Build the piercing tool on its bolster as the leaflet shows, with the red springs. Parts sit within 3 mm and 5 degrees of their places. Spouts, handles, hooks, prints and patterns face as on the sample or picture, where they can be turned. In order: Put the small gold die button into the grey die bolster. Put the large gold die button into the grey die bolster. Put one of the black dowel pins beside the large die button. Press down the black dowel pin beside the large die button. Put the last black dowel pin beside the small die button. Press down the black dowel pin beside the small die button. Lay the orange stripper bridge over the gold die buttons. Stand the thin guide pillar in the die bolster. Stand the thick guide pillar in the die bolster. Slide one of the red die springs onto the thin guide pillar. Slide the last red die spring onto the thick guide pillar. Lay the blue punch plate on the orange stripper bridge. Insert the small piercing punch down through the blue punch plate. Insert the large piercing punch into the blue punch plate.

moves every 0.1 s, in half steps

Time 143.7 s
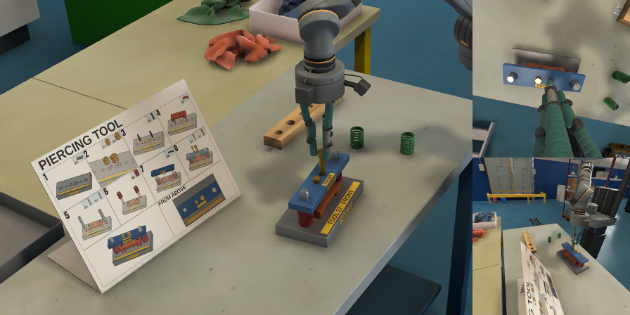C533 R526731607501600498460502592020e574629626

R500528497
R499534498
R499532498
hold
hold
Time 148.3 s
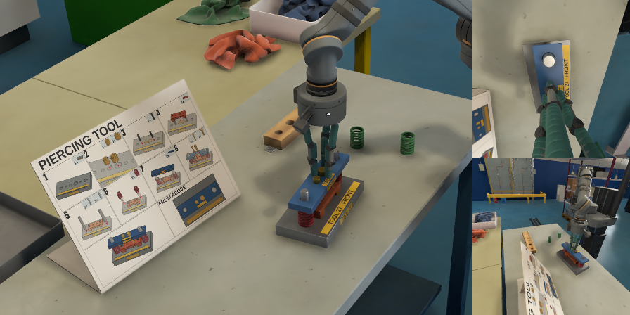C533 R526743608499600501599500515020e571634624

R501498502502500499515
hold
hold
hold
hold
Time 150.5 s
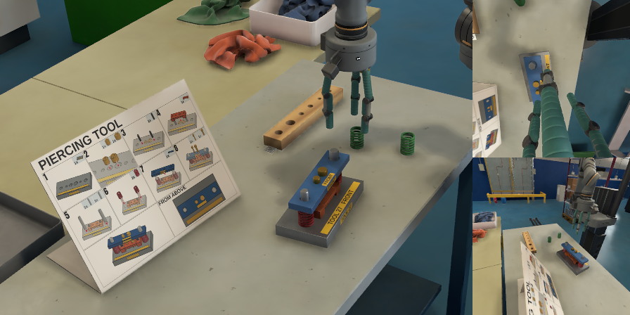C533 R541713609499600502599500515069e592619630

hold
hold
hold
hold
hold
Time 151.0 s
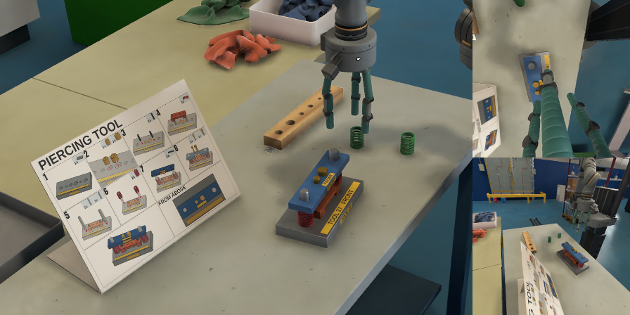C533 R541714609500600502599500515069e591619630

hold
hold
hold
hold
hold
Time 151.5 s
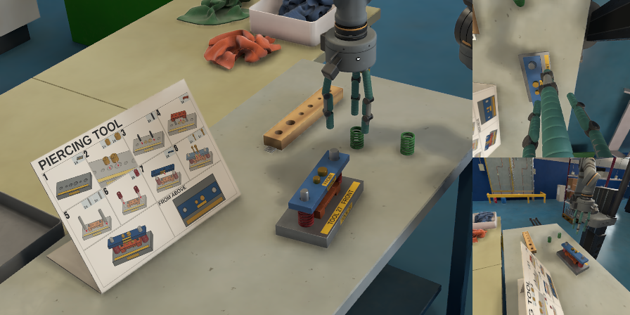C533 R541714609500600502599500515069e591619630

done
